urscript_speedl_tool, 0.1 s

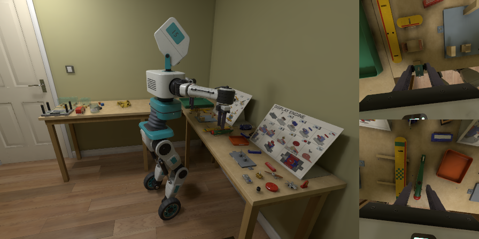R 316 485 1125, 0 100 0, 22 0 -98, 48. L 128 496 1616, 0 100 0, 22 0 -98, 48. Base. Camera 563, 1 36 93, 100 -2 0

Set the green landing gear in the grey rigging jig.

speedl(in_tool([0.000, 0.000, 0.000, 0.00, 0.00, 0.00]), a=5) # right
rq_move(159) # right
speedl(in_tool([0.041, 0.201, -0.062, 0.00, 0.00, 0.00]), a=5) # left
rq_move(175) # left
set_base([0.000, 0.000, 0.00])
